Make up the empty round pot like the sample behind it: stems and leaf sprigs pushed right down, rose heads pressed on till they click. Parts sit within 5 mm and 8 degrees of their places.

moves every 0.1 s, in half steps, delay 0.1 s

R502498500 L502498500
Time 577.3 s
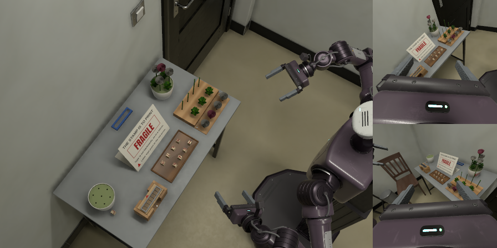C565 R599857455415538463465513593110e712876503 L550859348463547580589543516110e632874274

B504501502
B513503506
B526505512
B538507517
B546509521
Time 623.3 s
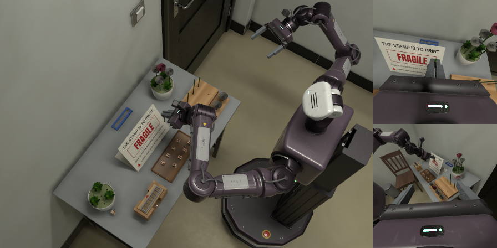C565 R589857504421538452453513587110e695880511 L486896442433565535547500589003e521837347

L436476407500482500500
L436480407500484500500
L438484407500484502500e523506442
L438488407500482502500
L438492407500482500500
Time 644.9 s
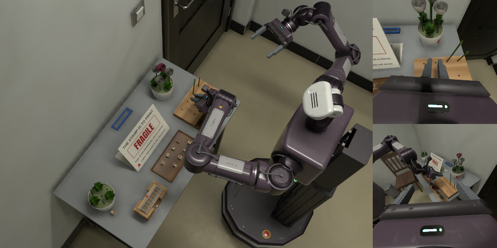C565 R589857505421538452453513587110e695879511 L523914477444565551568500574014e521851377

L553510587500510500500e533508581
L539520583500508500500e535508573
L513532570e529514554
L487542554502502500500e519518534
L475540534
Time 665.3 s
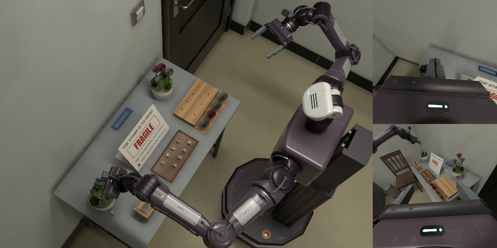C565 R589857504421538452453513587110e695879511 L424885364426564521528500596004e538848308

L492544490
L500538496
L504530500
L504524500
L502524500
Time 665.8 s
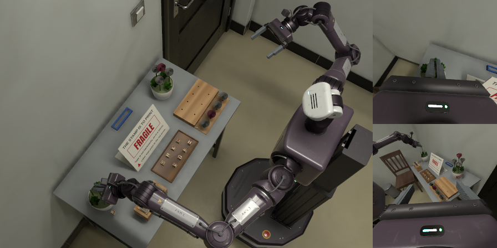C565 R589857504421538452453513587110e695879511 L422896362426564521528500596004e538851308

L502526500
L502528500
L502526500
L502520500
L502512500
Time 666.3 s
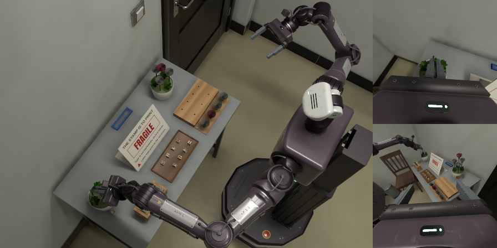C565 R589857504421538452453513587110e695879511 L422904362426564521528500596004e538852308

L502506500
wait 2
L502500500500500500540
L502500500500500500540
L502500498502500500540
L502500498502500500540
L502500500500500500540
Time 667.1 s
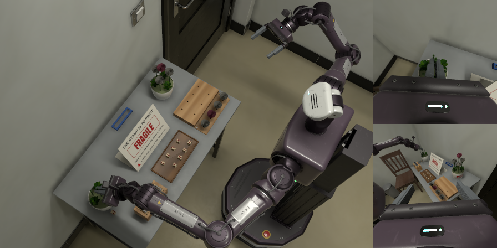C565 R589857504421538452453513587110e695879511 L422905362426564521528500596004e538853308

L502498500500500500535
L502498500
hold
L506494500
L518482496
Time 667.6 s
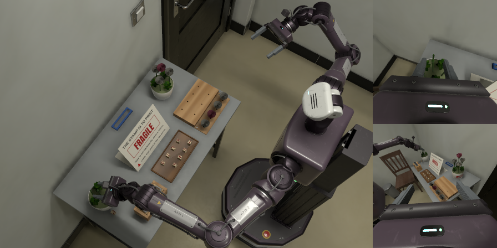C565 R589857504421538452453513587110e695879511 L422905362426564521528500596044e538853308

L536468493
L564464503500502500500
L582466519500504498500
L589486543498506496500
L587508565498508496500
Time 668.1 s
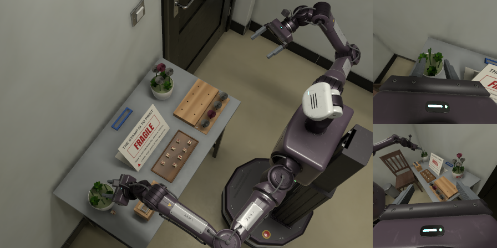C565 R589857504421538452453513587110e695879511 L435898363427564522529500596047e545853301

L585520575498510496500
L583520575498510496500
L585520573498510496500
L587518573498510496500
L585518573498508496500
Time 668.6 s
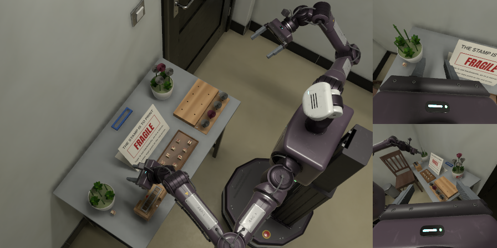C565 R589857504421538452453513587110e695879511 L458902382431567527537501593047e547854299

L583518571498508496500
L583520571498510496500e468488529
L585520571500510496500
L585516571500508496500
L585520571498508496500
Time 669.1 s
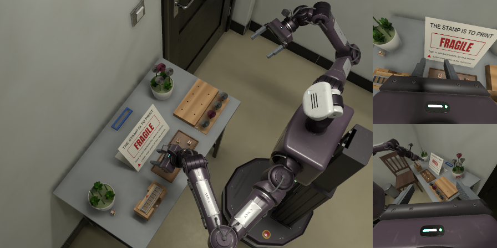C565 R589857504421538452453513587110e695879511 L482908401435569532545501589047e540852305

L583518571498510496500
L583518571498510496500e443480581
L585518571498508496500e444478599
L585518571498508496500
L585520571498508496500e456482623
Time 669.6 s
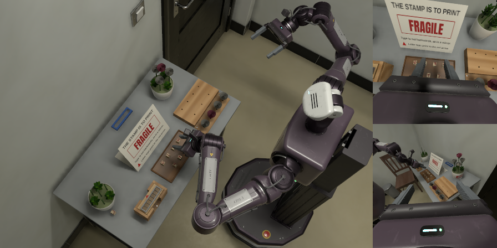C565 R589857504421538452453513587110e695879511 L505913421441572536552501585047e526848326

L585518571498508496500e468458639
L585518571498508496500e486436648
L585520571498510496500e506434648
L577528567498510496500e524440640
L561540559498508496500e528468618
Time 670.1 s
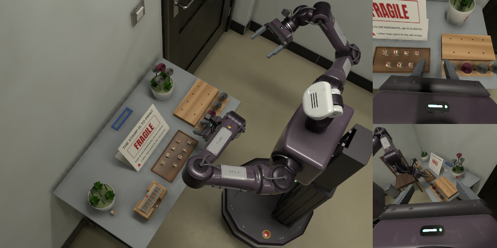C565 R589857505421538452453513587110e695879511 L529919440446575539559501581047e521836364

L533554543e515508578
L506564526
L492556512e490552510
L490540506e490540498
L496520502
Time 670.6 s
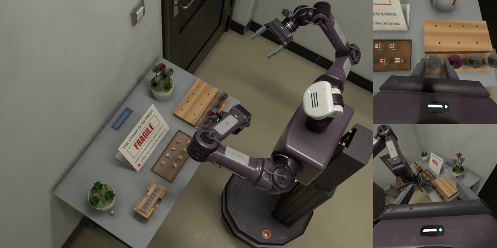C565 R589857505421538452453513587110e695879511 L536933451449576540562501579047e524838383

L502504500
hold
hold
hold
hold
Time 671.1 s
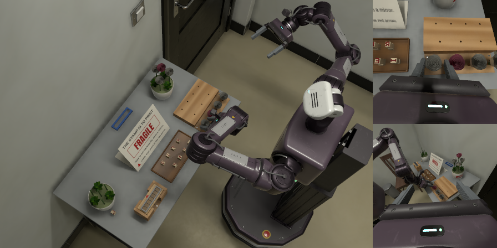C565 R589857505421538452453513587110e695879511 L536936452449576540562500578047e524841383

L500500496
L498500496
L500498496
L500498496
hold
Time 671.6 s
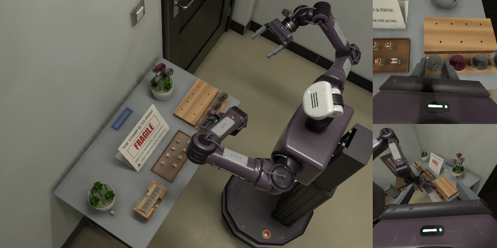C565 R589857505421538452453513587110e695879511 L535936452449576540562500578047e524841383

hold
L502498498500500500478
hold
hold
hold
hold
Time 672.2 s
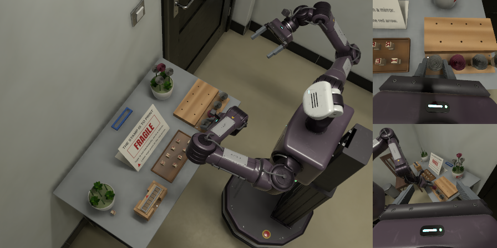C565 R589857505421538452453513587110e695879511 L535936452449576540562500578037e524841383

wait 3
L500478498
L498452496
L488428488
L474416478
L449426461502494500500
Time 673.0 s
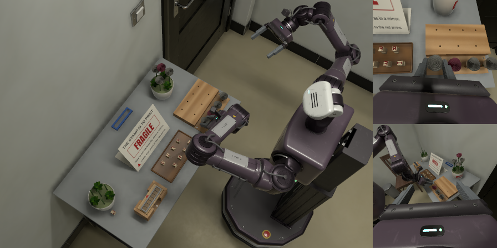C565 R589857505421538452453513587110e695879511 L534927451449576540562500578037e524835378

L429446447502488500500e496474402
L417464439500488500500e500486396
L411474437500490500500
L411480437500490500500
L411482437500488500500
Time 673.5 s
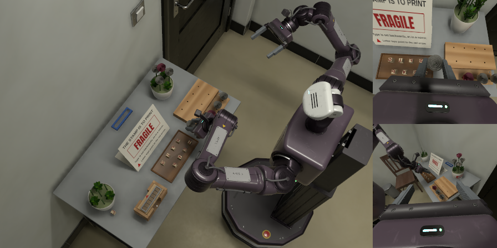C565 R589857504421538452453513587110e695879511 L514913438446576536555500583037e523830351

L411482435500488500500
L413480435502488500500e521516428
L413480435502490500500e523514436
L413480437500490502500e521516446
L411482437500488502500e517518458
